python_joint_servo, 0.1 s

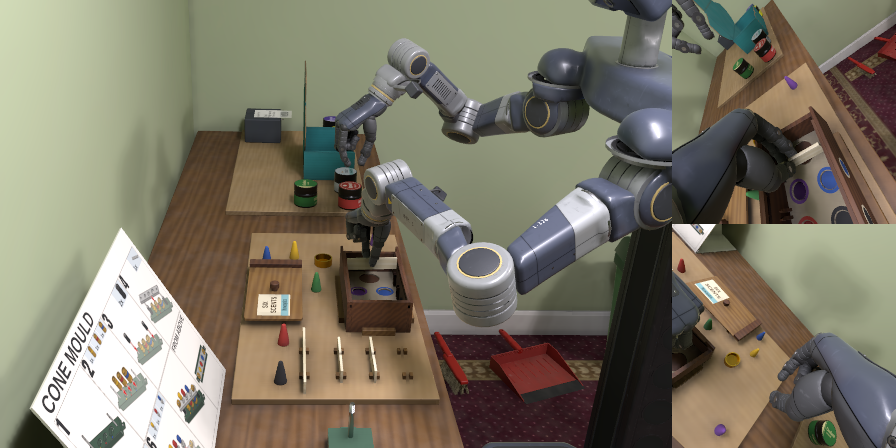R joints 61 72 -57 109 67 -92 20, 480 -250 218, 0 0 -100, 96 27 0, 6, tips 15 32 125, 16 61 125, 6 43 75, -10 40 66, -21 39 60. L joints 21 71 -83 89 80 -60 -20, 451 -67 82, 3 0 -100, -13 99 -1, 0, tips 15 -39 124, 24 -53 125, 6 -54 125, -10 -43 56, -22 -42 51. Torso joints 511. Base. Camera 602 1225 755, -5 -91 -42, -100 4 4
right.servo_j([1.061, 1.249, -0.994, 1.910, 1.161, -1.605, 0.343])
right.gripper.move(0.006)
right.move_thumb(0.015, 0.032, 0.125)
right.move_index(0.016, 0.061, 0.125)
right.move_middle(0.006, 0.043, 0.075)
right.move_ring(-0.010, 0.040, 0.066)
right.move_little(-0.021, 0.039, 0.060)
left.servo_j([0.359, 1.231, -1.442, 1.549, 1.402, -1.051, -0.345])
left.gripper.move(0.000)
left.move_thumb(0.015, -0.039, 0.124)
left.move_index(0.024, -0.053, 0.125)
left.move_middle(0.006, -0.054, 0.125)
left.move_ring(-0.010, -0.043, 0.056)
left.move_little(-0.022, -0.042, 0.051)
torso.move(0.511)
base.move(0.000, 0.000, 0.000)

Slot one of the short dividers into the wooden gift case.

right.move_index(0.016, 0.062, 0.125)
left.servo_j([0.351, 1.219, -1.436, 1.518, 1.444, -1.063, -0.443])
left.move_thumb(0.016, -0.050, 0.120)
left.move_index(0.022, -0.046, 0.123)
left.move_middle(0.006, -0.048, 0.122)
